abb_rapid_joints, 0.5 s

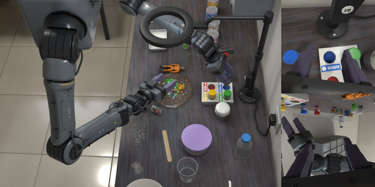R joints -6 37 -58 105 7 5 6, 329 8 146, 58 78 -23, -81 56 -17, 60. L joints 18 11 -35 77 -10 -52 -147, 589 83 88, 55 -14 -82, -25 -97 -1, 55. Torso joints 527. Base. Camera 421 -1015 1498, -12 57 -81, 99 10 -8
T_ROB_R: MoveAbsJ [-6.5,36.9,-57.7,104.9,7.3,5.1,5.8], vmax, fine, tool0;
T_ROB_R: g_MoveTo 60.1;
T_ROB_L: MoveAbsJ [17.9,11.3,-35.1,77.0,-10.1,-52.2,-147.4], vmax, fine, tool0;
T_ROB_L: g_MoveTo 55.2;
Set_torso [527.2];
Set_base [0.0,0.0,0.0];

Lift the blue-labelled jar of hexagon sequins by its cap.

T_ROB_R: MoveAbsJ [-6.5,36.9,-57.7,104.9,7.4,5.2,5.8], vmax, fine, tool0;
T_ROB_L: MoveAbsJ [15.6,16.6,-23.9,77.7,-25.0,-46.6,-148.1], vmax, fine, tool0;
